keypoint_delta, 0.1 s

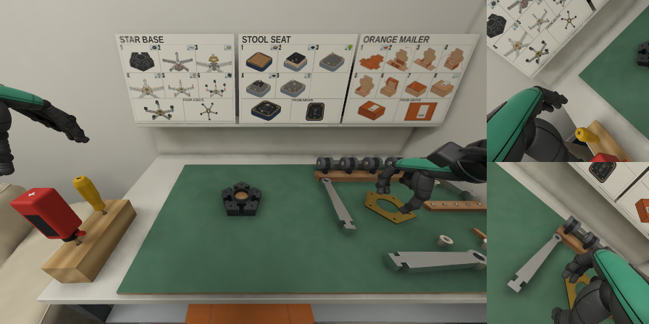R 356 280 276, -1 100 0, -2 0 100, 46, tips 15 16 125, 24 76 125, 6 77 125, -10 40 66, -22 39 59. L -362 145 265, 1 100 0, -20 0 -98, 96, tips 15 12 123, 21 -106 124, 4 -106 125, -13 -107 122, -28 -104 102. Base. Head 0 20. Camera 432, 0 54 84, 100 0 0

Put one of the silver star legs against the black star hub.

R539525472500501505500501496t500501500i500501500m500500500r501500500l501501500 L500501501499500499500500499 B500500500
